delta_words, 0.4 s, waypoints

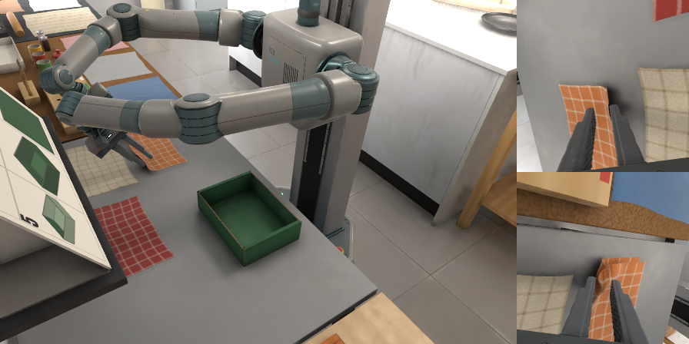R -407 735 1087, 48 82 31, 69 -57 45, 22. L -309 736 939, 48 82 32, -68 57 -46, 22. Base. Camera 1549, 3 64 77, 100 -4 0

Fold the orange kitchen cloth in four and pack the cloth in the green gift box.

R left 22 up 36 near 15 tipleft 1 L left 20 up 34 near 12 tipnear 1 ccw 1 B500500500
